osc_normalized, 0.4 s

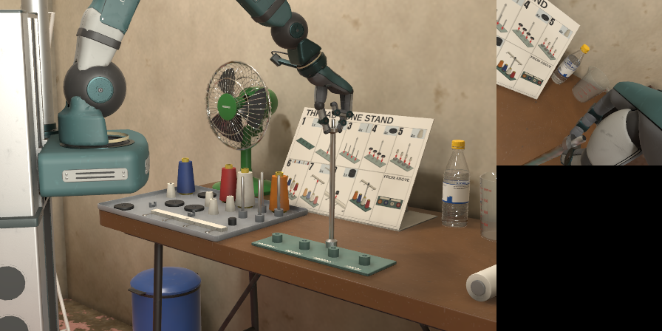R 559 120 1022, 0 0 -100, 98 21 0, 7, tips 13 31 125, 17 62 125, 7 44 70. Base. Camera 114 -1384 1233, 17 97 -19, 99 -17 0

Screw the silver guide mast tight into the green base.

[0.000, 0.000, 0.000, 0.000, 0.000, 0.000, 0.72, -0.022, -0.143, 0.038, -0.026, 0.136, 0.037, 0.000, 0.000, 0.000, 0.000, 0.000, 0.000]
